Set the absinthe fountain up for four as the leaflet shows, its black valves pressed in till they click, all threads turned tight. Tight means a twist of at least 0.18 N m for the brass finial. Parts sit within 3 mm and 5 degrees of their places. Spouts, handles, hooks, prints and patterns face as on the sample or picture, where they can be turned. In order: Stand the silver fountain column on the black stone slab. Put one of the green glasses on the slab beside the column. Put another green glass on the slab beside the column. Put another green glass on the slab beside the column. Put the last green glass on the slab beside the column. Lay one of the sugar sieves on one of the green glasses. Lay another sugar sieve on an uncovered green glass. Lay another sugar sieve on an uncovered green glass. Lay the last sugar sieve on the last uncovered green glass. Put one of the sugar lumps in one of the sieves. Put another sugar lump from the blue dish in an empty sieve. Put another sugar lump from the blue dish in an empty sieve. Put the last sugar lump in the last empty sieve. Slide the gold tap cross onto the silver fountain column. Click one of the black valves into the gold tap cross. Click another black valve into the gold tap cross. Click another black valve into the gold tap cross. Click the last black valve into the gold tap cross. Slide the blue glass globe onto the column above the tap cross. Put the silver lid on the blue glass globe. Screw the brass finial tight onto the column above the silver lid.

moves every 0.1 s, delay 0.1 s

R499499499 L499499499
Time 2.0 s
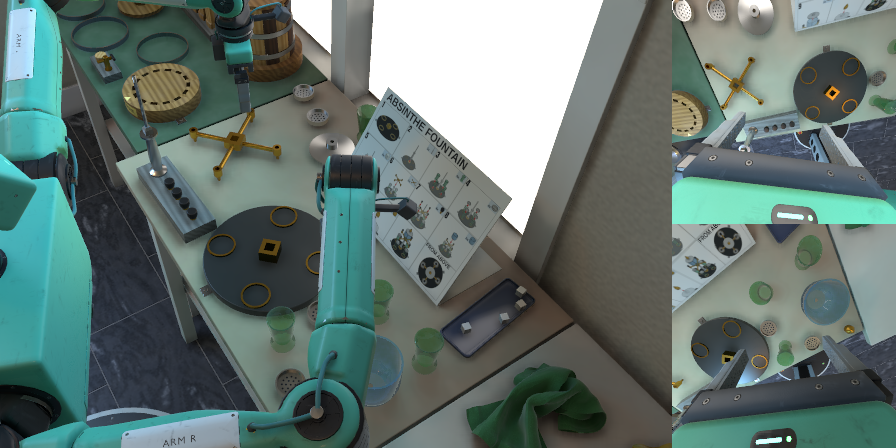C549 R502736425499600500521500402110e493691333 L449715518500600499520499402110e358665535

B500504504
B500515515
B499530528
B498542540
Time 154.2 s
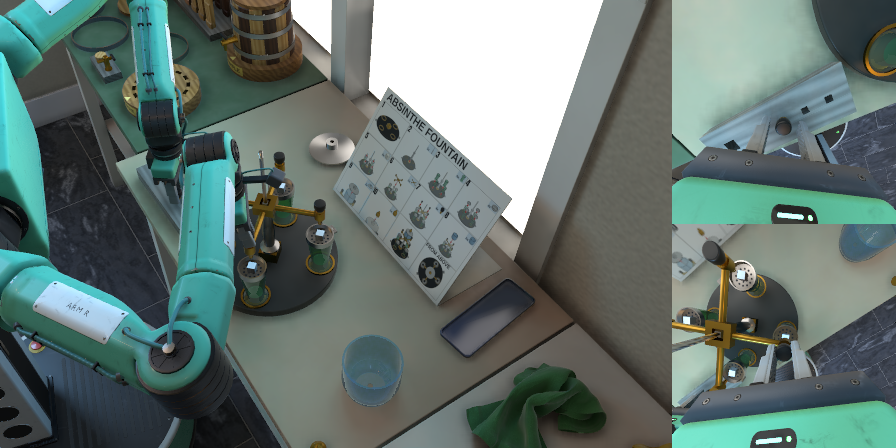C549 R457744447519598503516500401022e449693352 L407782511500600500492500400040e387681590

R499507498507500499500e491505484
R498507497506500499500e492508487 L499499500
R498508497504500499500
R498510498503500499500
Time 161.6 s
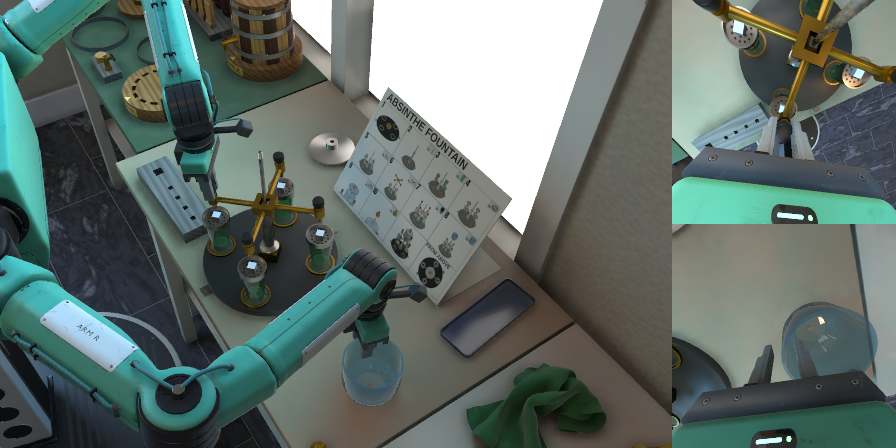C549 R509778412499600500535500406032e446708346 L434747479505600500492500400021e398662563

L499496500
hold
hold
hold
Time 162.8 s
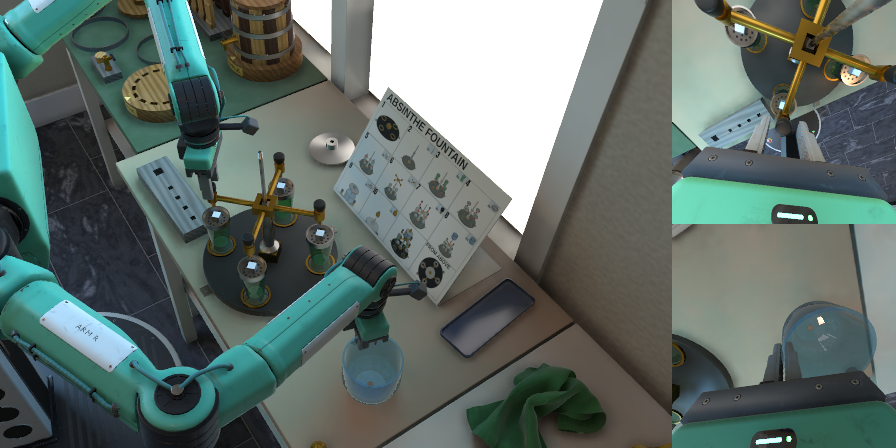C549 R509775412499600500535501406004e446708345 L435743479500600501492501400040e399661562

R487459518 L502474511
R484456524e505484508 L507482526
R482458527e507482512 L513491540
R481458529 L516498547
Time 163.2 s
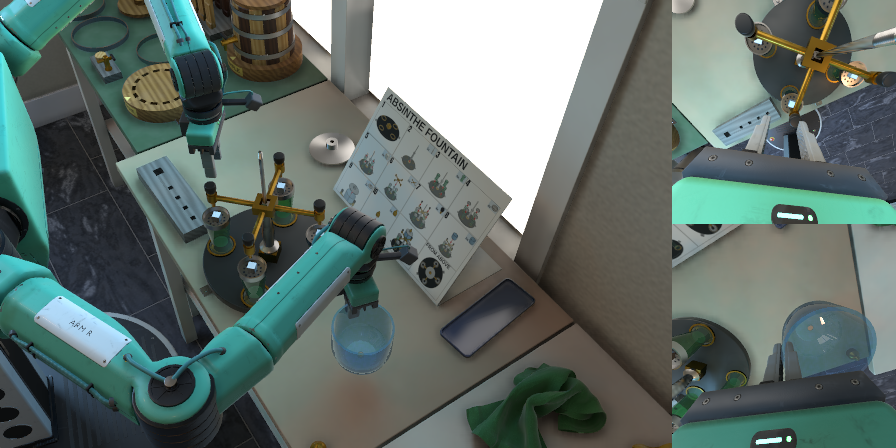C549 R504761419499600500535501406004e446702346 L437735484501600501492501400040e394658566

R480458529 L516501548e487511527
R480458528 L517502547e488509524
R480459527 L518505546e490512522
R480459528 L520508545e492515519
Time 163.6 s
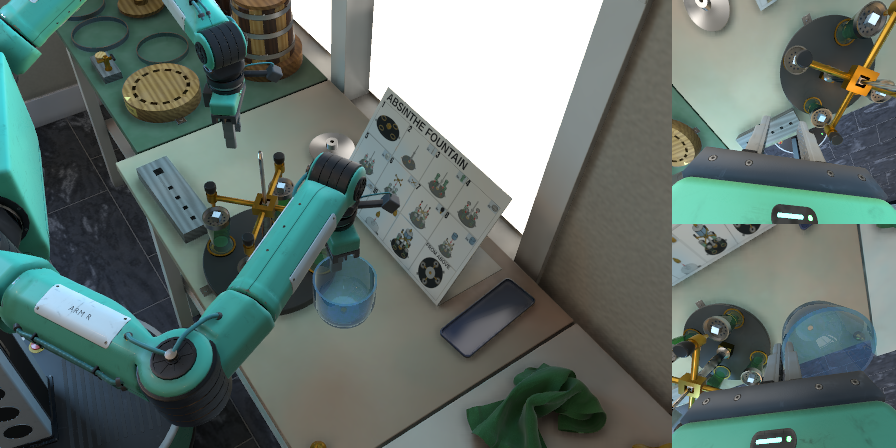C549 R495741433499600500535501406004e449694352 L445735507500600500492500400040e388662578

R480458529 L522511544e495516515
R480459529 L525515542500499500500e500517511
R479459529 L527518539e504518507
R479460529 L528520535e507519503
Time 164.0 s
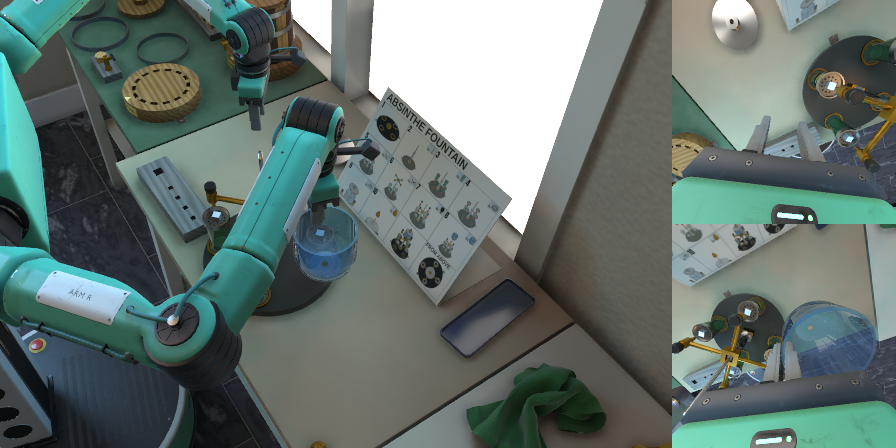C549 R487723445499600500535501406004e451686360 L456741526500600500493500400040e385669586

R479461530 L529522533e510521500
R479461531e502472528 L530524530e514522497
R478462531e498466528 L531526528e516523493
R477463531e498470530 L531528525e518524490
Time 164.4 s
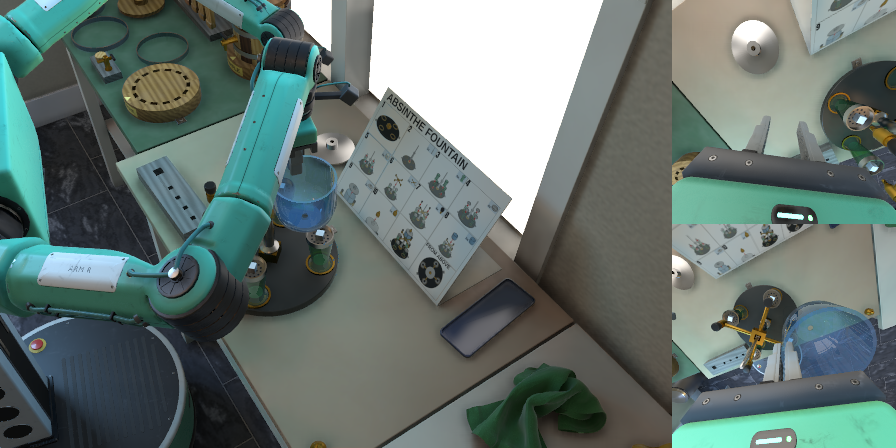C549 R479709457499600500535501406004e453676371 L468750539499600500493500400040e388677587

R476465533e496470531 L532529524e520526487
R475470535e493468533 L533529524e521527484
R474475536e494474534 L532529523
R473482537e497483535 L529528521
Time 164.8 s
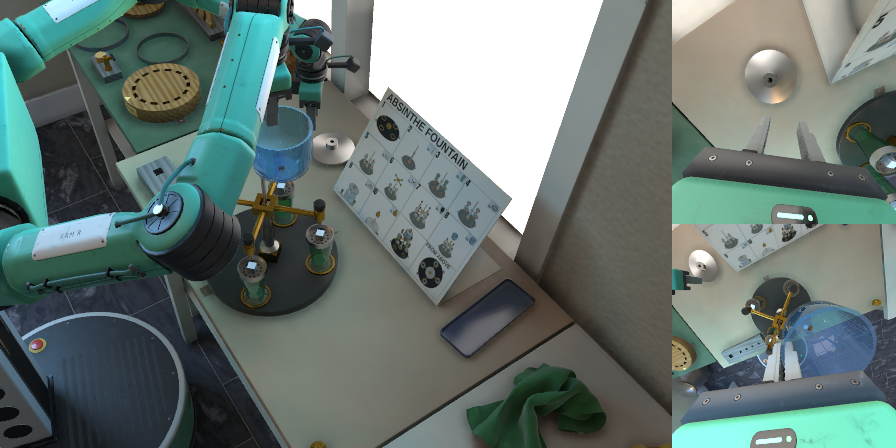C549 R469694472499600500535501406004e450661383 L482763550499600500493500400040e396688582

R475490535e499489533 L525527518501500499500
R482502524e501497523 L516524511
R490510512e503503512 L508518503
R495508503 L502509499
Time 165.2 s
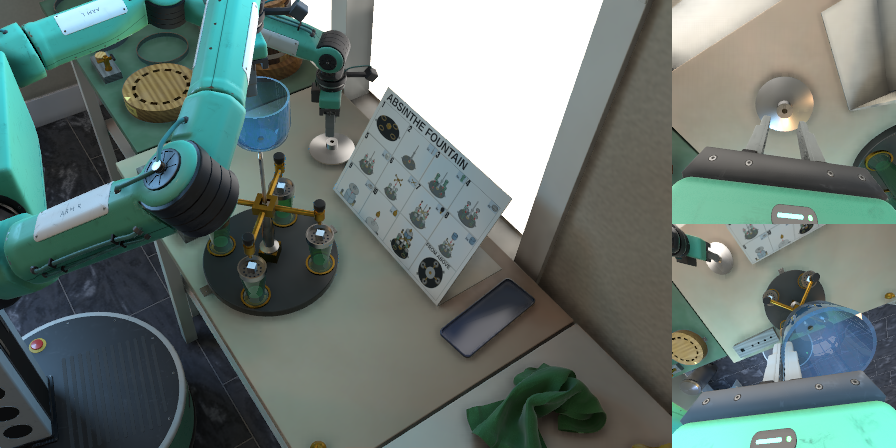C549 R458691487499600500535501406004e449656396 L494776559499600500493500400040e403698575

L500501498
hold
hold
hold
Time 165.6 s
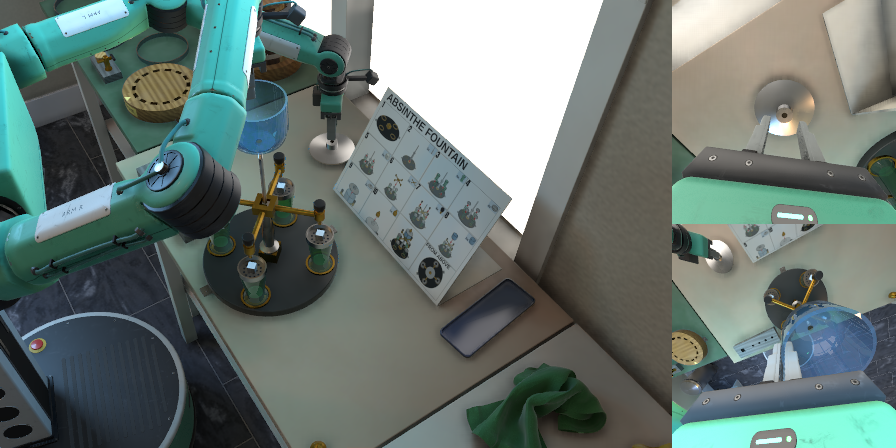C549 R458693487499600501535501406004e449656396 L494778559500600501493501400040e404700574

hold
R499499499
R499499498 L499499498
hold
hold
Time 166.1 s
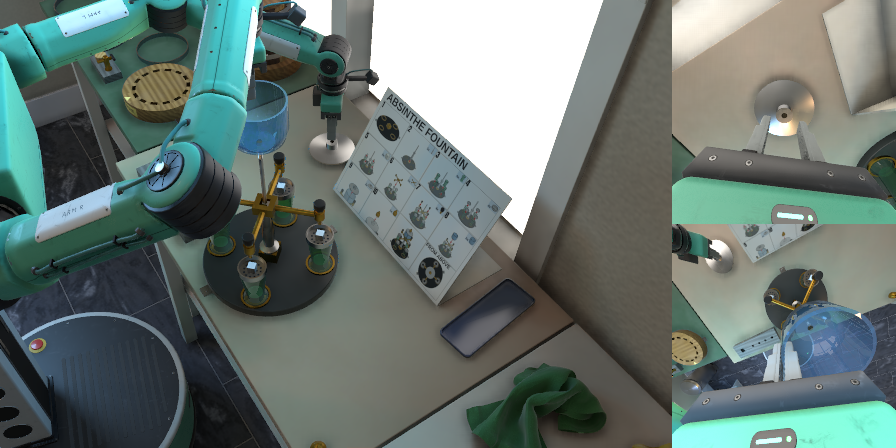C549 R458693487499600501535501406004e449656396 L494778558500600501493500400040e404700574

hold
L498498500500500500514
hold
hold
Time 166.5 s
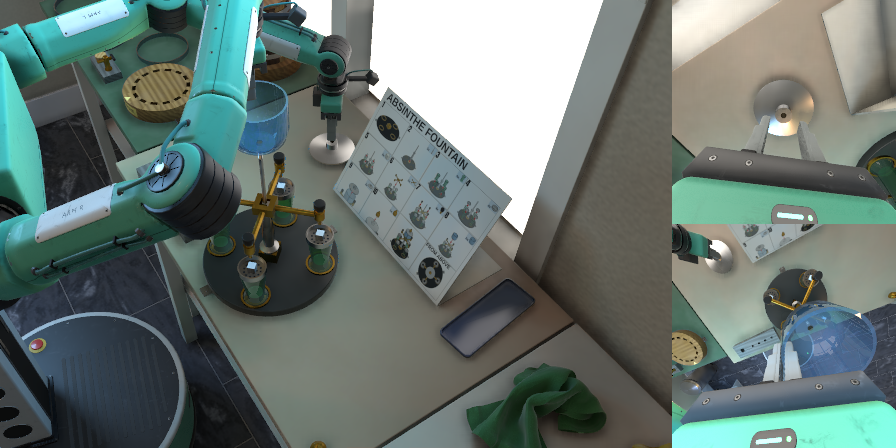C549 R458693487499600501535501406004e450657396 L494778558500600501493500400041e404700574

hold
R499500499 L499500500
R498508499499500499500 L499504500
R497518499 L499508499
R498525499 L499513499
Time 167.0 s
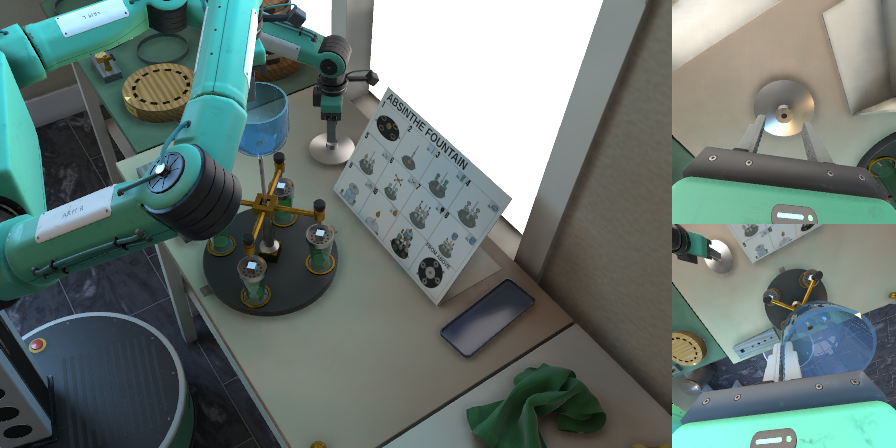C549 R458695487499600500535501406004e450657396 L494779558500600500493500400054e404701574

R499528499 L499516499
R499529499e506513499 L498516499
R499529499e505511499 L499512500
R499529499e506513500 L498509500
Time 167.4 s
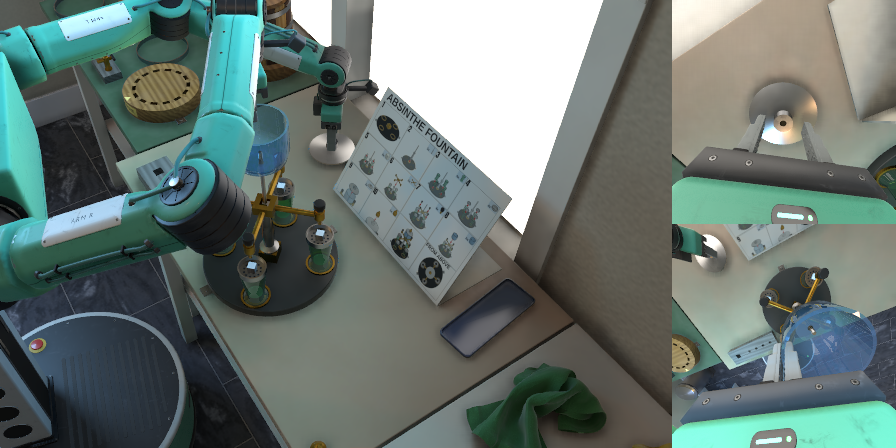C549 R457707487499600500535500406004e453663394 L494785558500600500492500400054e404705573

R499529499e507514501 L498507500
R499529500e507515501
R499528500e506514501 L499500500
R499522499e504511501
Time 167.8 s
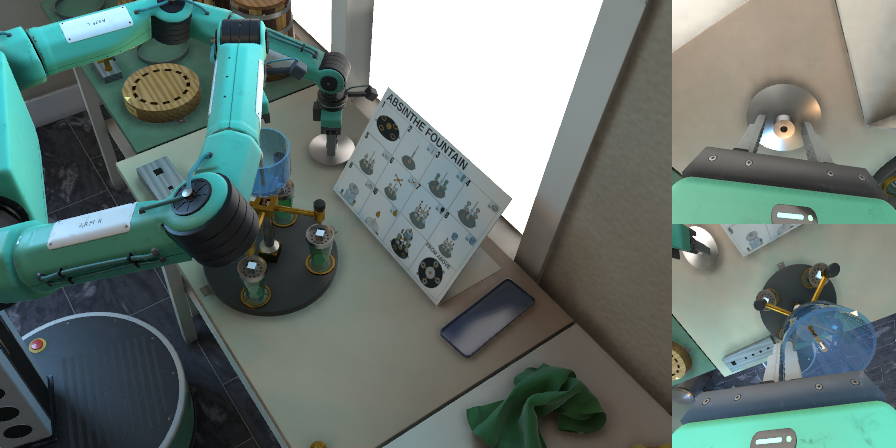C549 R457719487499600500535500406004e455668394 L494789558500600500493500400054e405707573

R499515499e503508502
R498511499e503507502
R498509500e503506502
R499505500e502504502
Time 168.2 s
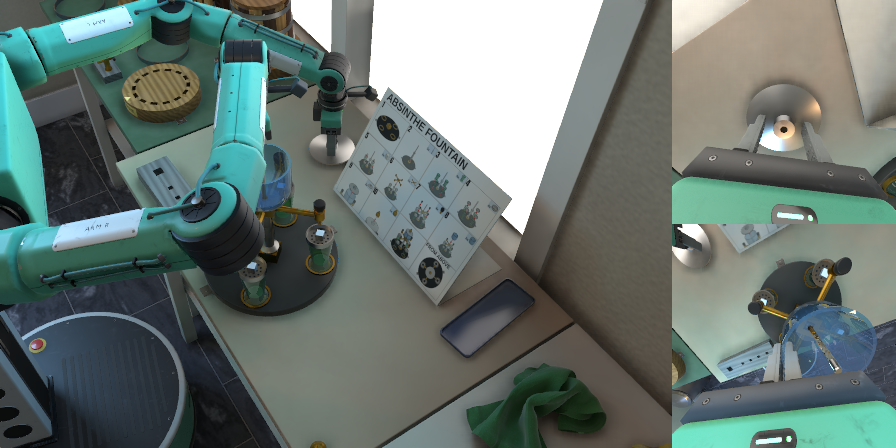C549 R457730487499600500535500406004e457672393 L494789558500600500493500400054e405707573

Re501502502
hold
R499499499
R499500499500500500524 L499499499500500500466
hold
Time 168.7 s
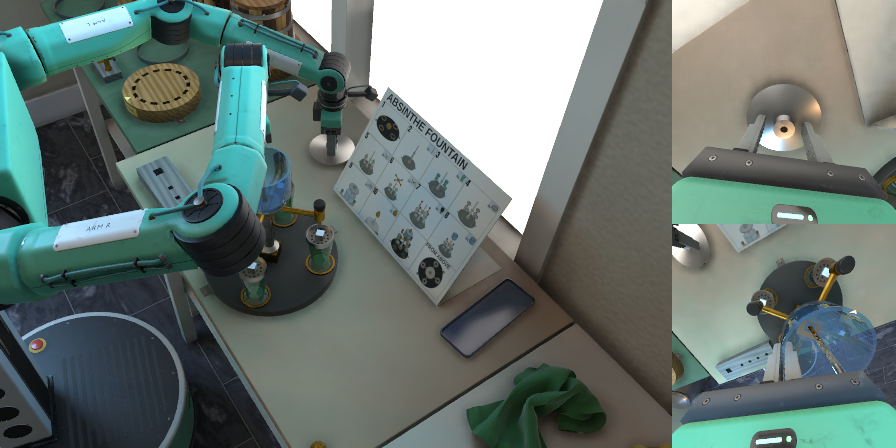C549 R457731487499600500535500406004e457673394 L494789558500600500493500400054e405707573

hold
hold
R499497500 L499497500
R499490500 L498491499
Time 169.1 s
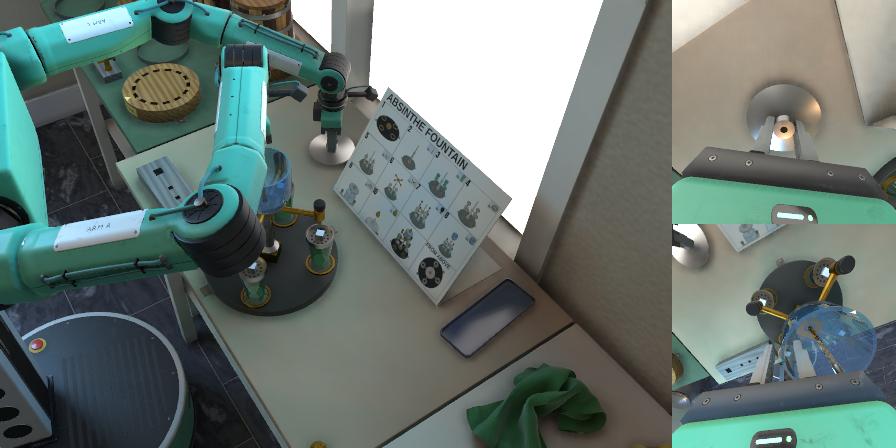C549 R457731487499600500535500406028e457673394 L494789558500600500493500400028e405707573

R498481500 L497482497
R498472499 L494474493
R499467497500501500500 L491469489e498482503
R500463490e493485493 L489465483e496477503
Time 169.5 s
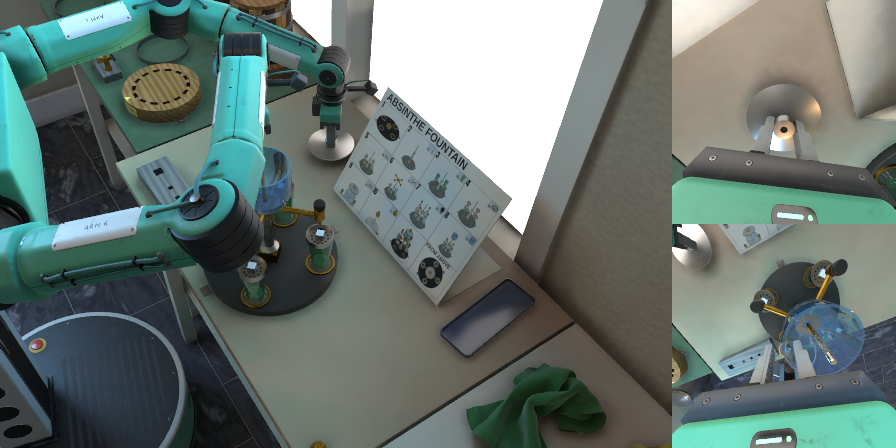C549 R457724487499600500535500406028e456670394 L493783557500600500493500400028e404703575

R503462480500502500500e491485485 L486464478e496477504
R506469467e492492473 L484463476e494478503
R509479456500502500500e492500463 L484464476e495479502
R511493451500502500500e493507458 L485464476e495479500
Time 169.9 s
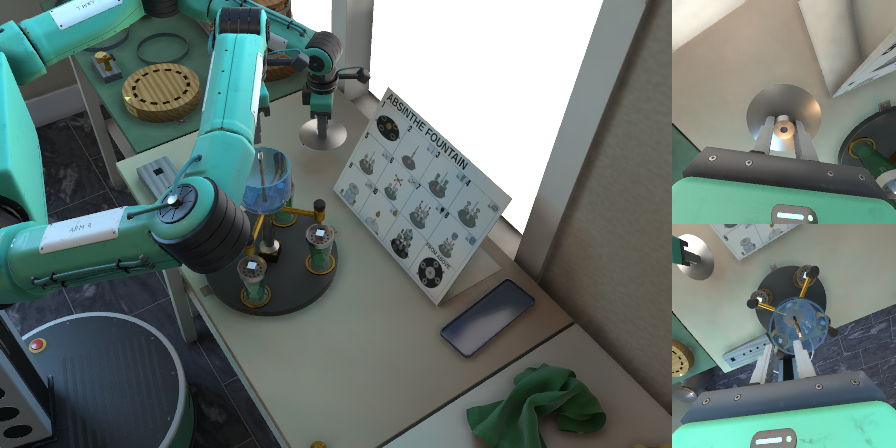C549 R459709478499600500533500405028e452664386 L488768549500600501493501400028e400691577

R511506450500502500500e493513457 L485465476e496481498
R511515451500502500500 L484465477e496480498
R511520454499502500500 L484465477e496481497
R511524456499502500500 L484465476e496481496
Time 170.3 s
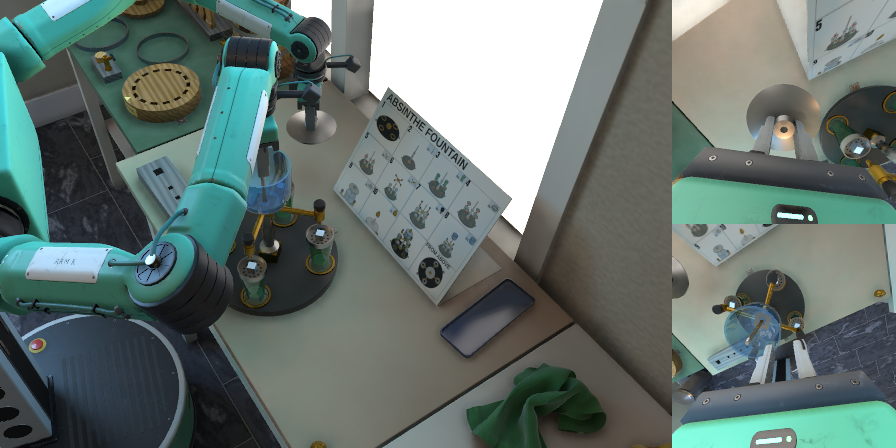C549 R465710457499600501530501404028e448669366 L481753538500600501493501400028e397681578

R511526456500502500500 L483466477e496481495
R510527456500502500500 L484465477e496482494
R510528457499502500500 L484465476e497483493
R510528459499503500500 L484466475e498482491
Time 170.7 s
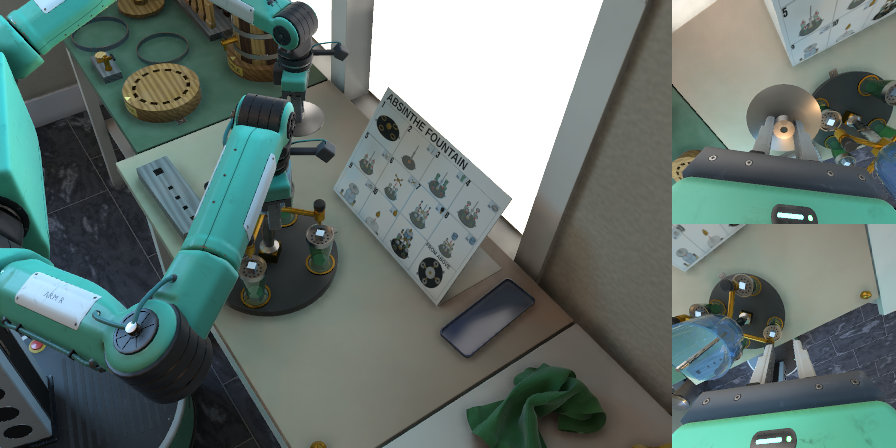C549 R470722437499600500527501404028e443678349 L475738528500600501493501400028e395672577

R510529459 L484466475e498482490
R510530459500502499500 L484466475e499484489
R510530460500502499500 L485467474e499484488
R510529460500502500500 L486468473e500484486
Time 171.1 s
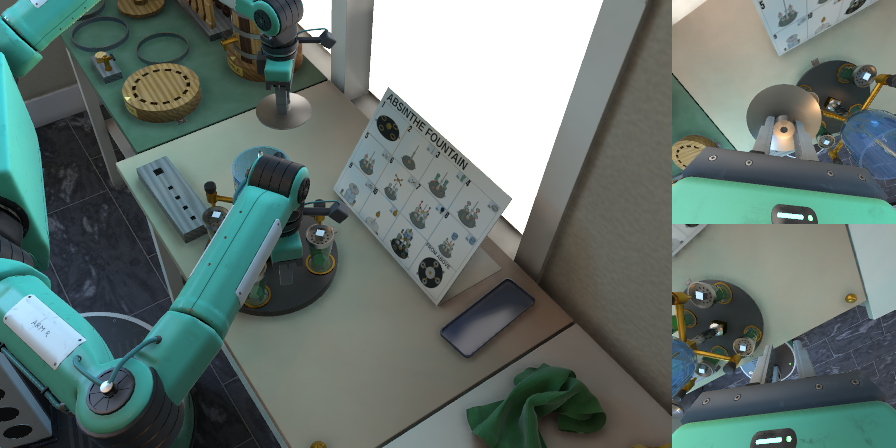C549 R476736418499600500523500403028e435688335 L468723517500600501493501400028e393664573

R510530460499502500500 L486469472e500484484
R510531460499502499500 L486470470e501485482
R510531460500502499500 L488471469e503486480
R510530460500503500500 L490474466e505488476
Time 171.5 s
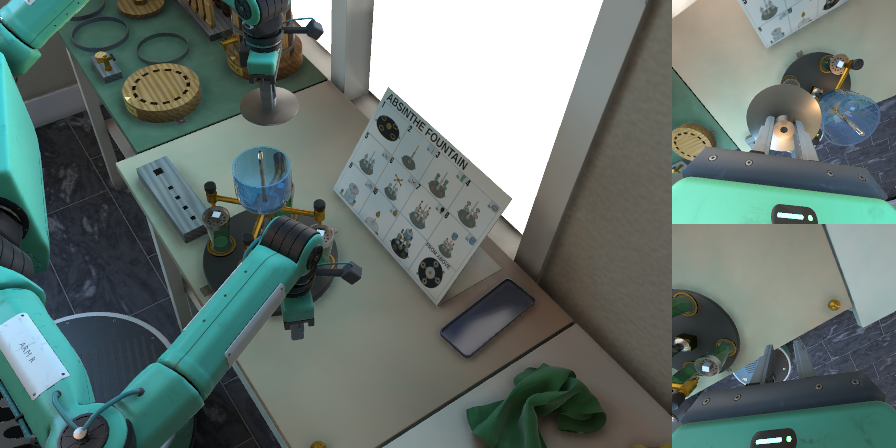C549 R481750401499600500520500402028e427696325 L463710504500600501493501400028e392656566

R509531461 L493479463e507490473
R510531461500502500500 L497486462e510493470
R510531461500502499500 L499491461e512497468
R509531464499502499500 L501498463e512500469
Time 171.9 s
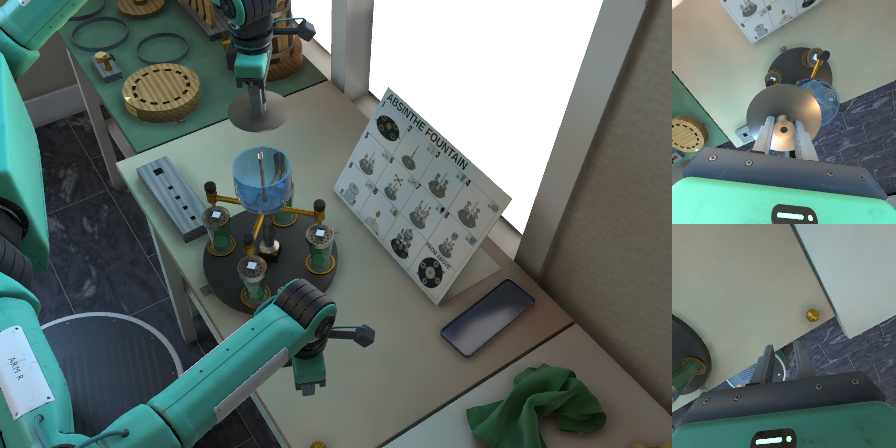C549 R486764383499600500517500401028e419701319 L460701487500600502493502400028e395650555

R507528469 L501502469e511502473
R505524478 L500507480e509505483
R502518489 L499511490e506506492
R500509497 L499507498
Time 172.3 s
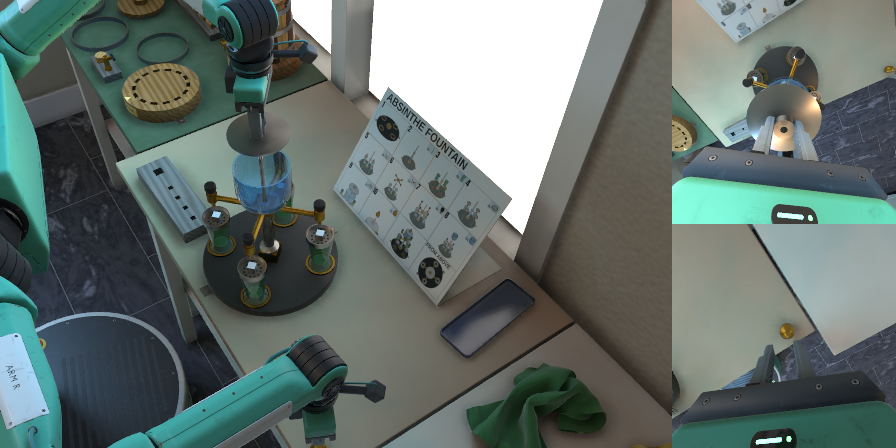C549 R490777369499600500515500401028e415704316 L462703473500600502493502400028e399651544

R499502500
hold
L498499500
hold
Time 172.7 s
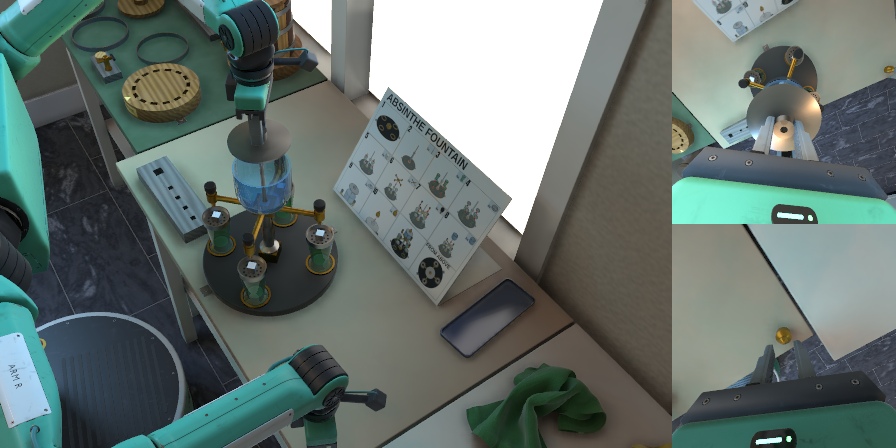C549 R490780368499600499515499401028e415705316 L462705473500600501493501400028e400651544

hold
R499498501 L498499502
R499497502
L498499502
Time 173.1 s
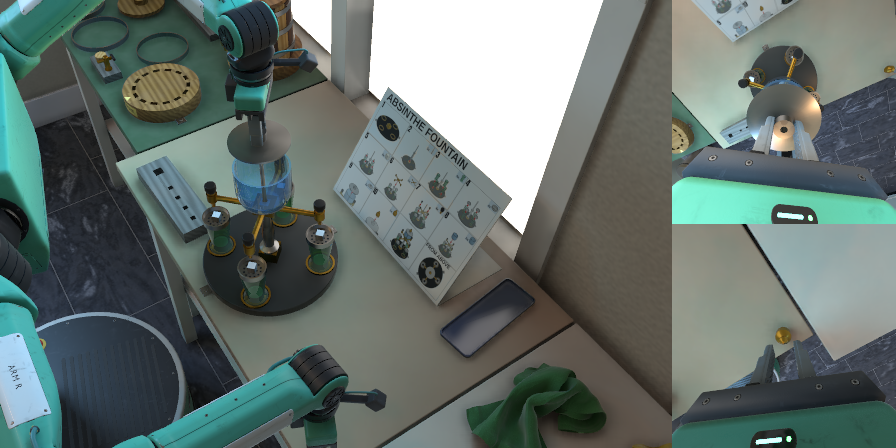C549 R490780368499600499515499401028e415705316 L462705473500600501493501400028e400651544

hold
hold
hold
R498499500500500500522
hold
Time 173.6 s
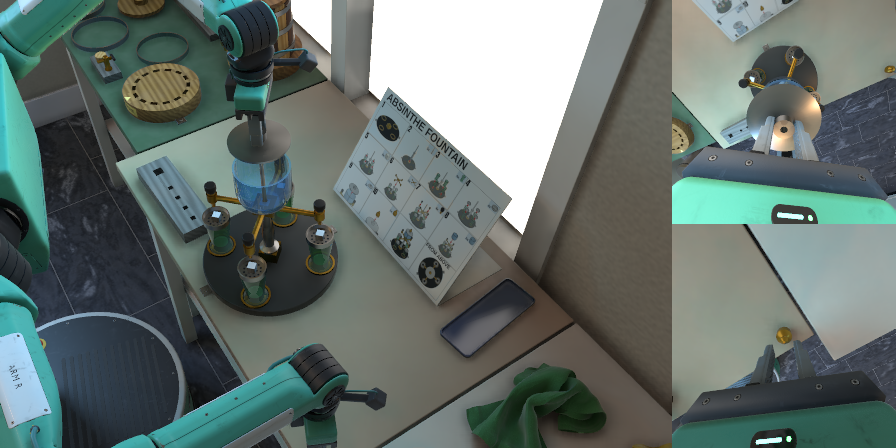C549 R490780368499600499515499401028e415705316 L461705473500600501493501400028e400651544

hold
hold
R499502501 L498502501
R498507501 L498508501
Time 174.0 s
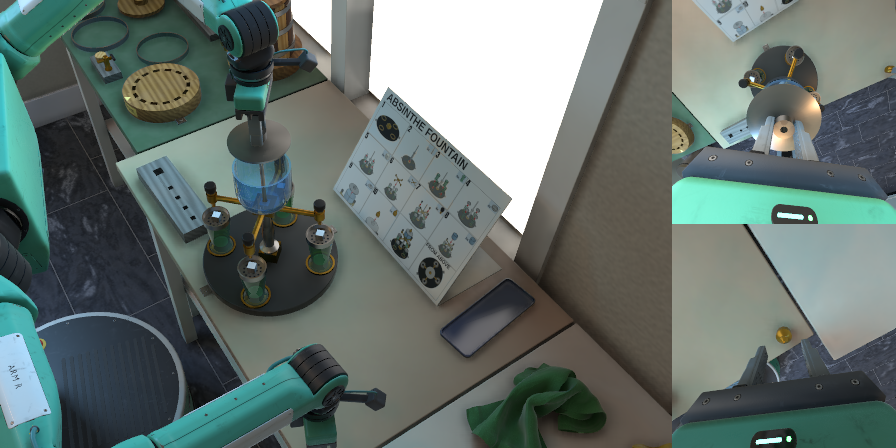C549 R490780368499600499515500401050e415705316 L461705473500600501493501400028e400651544

R498513500 L499514501
R499517500 L499516501
R499518501 L499515501
R499518501 L498515501
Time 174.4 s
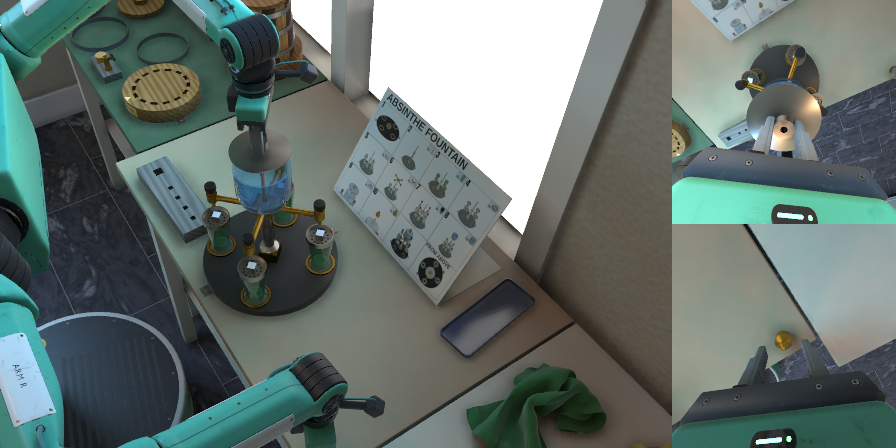C549 R490787368499600499515500401050e416706317 L462712473500600501493501400028e401654545

R499515500 L498514501
R499511500 L498512500e503504499
R499506501 L498510500e503503498
L498509501e503505499
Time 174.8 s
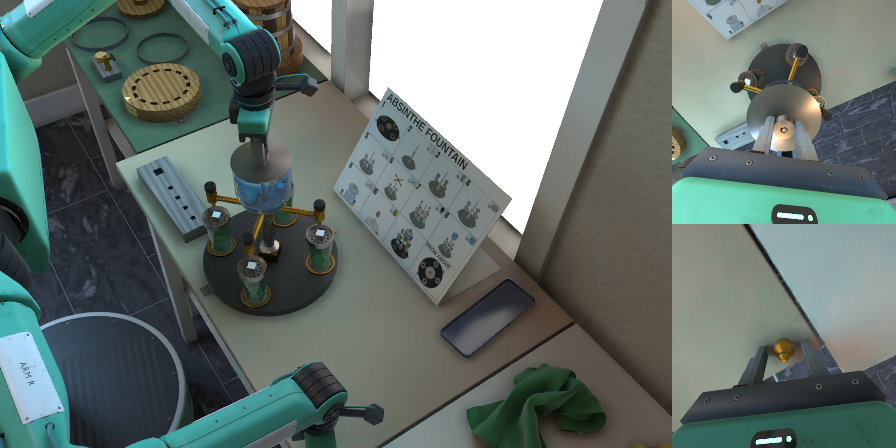C549 R490793368499600499515500401050e418707318 L461718473500600501493501400028e402656546

L498507501e503505499
hold
R499499500
hold
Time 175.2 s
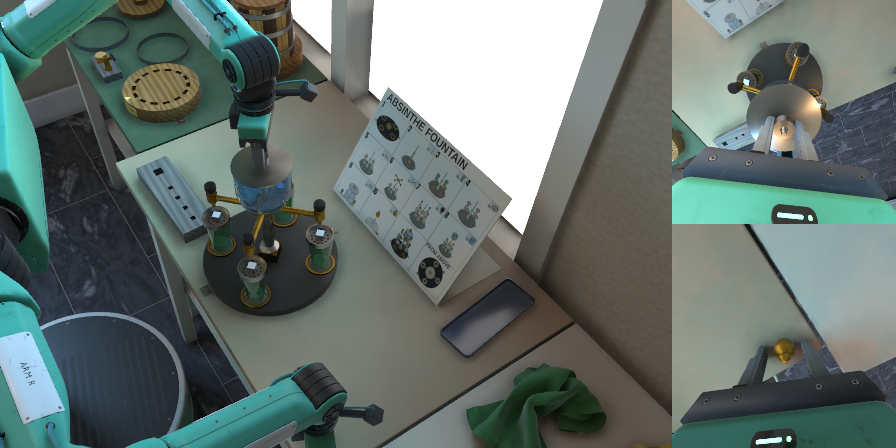C549 R490793368499600499515500401050e418707318 L461721473500600501493501400028e403657547

hold
R499498501500500500470 L499500501500500500540
L499500501500500500540
L499500501500500500538
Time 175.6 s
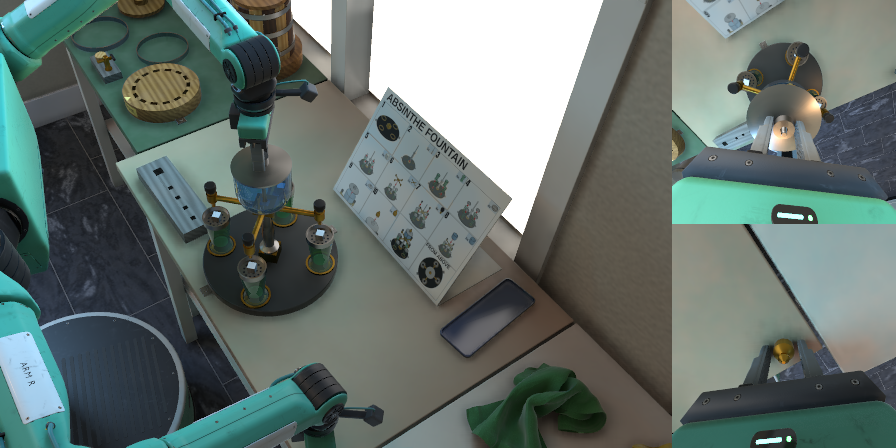C549 R490794368499600500515500401030e418707318 L461721473500600501493501400043e403657547

hold
hold
R499499501500500500492 L498499500
R499493501500499500500 L498496500
R498483501500498500500 L498491501
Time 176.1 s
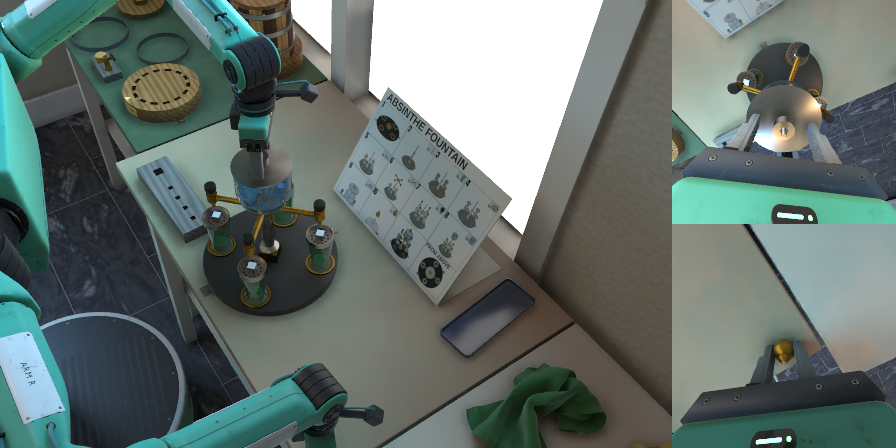C549 R490794368499600500515500401028e418707318 L461721473500600501493501400070e403657547

R497472506500496500500 L498485501
R495463515500494500500 L498481501
R493458524500492500500 L493481505
R491458530500491500500 L486484513e490491512
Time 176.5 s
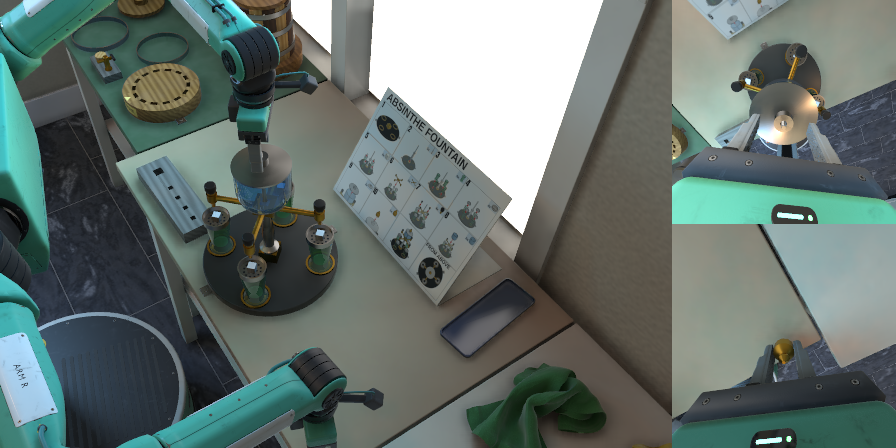C549 R489785370499600500520500402028e417706317 L461716473500600501493501400070e402656546

R490459534500491500500 L478489520e486491521
R490459536500491500500e514488509 L473496524e484494527
R490460537500491500500e516486512 L471501525e484497529
R490460537500491500500 L471505524e484498529
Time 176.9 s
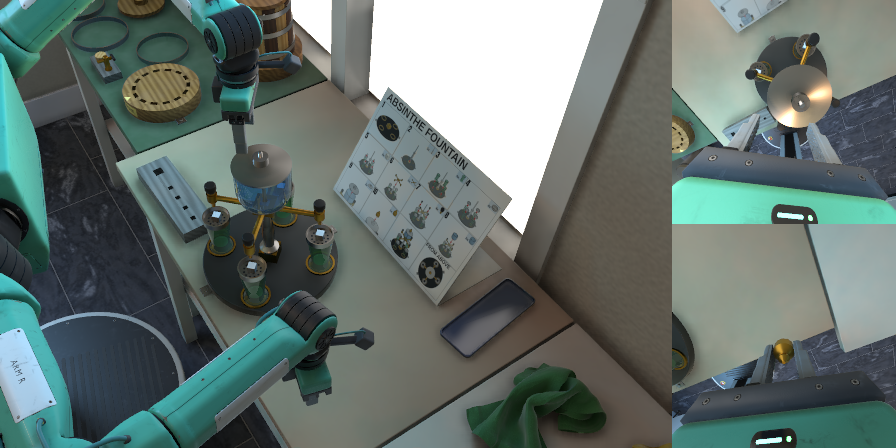C549 R486767383499600500533500406028e420702320 L455711479500600501493501400070e396652555

R490461536500491500500 L472509523e485501528
R490462537500491500500 L473513523e485503527
R489462537500491500500 L475516523e486505525
R489461538500491500500 L476519522e488507524
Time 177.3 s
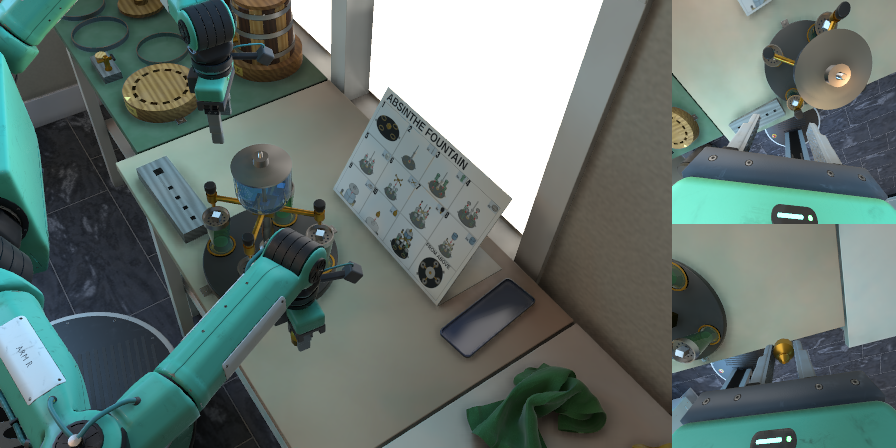C549 R481748401500600500547500412028e427695326 L441715491500600501493501400070e388651568

R489462538500491500500 L477522520e490509522
R489463538500491500500 L478524518e491510520
R489464538500491500500 L479526517e491510519
R489464540500491500500 L480527517
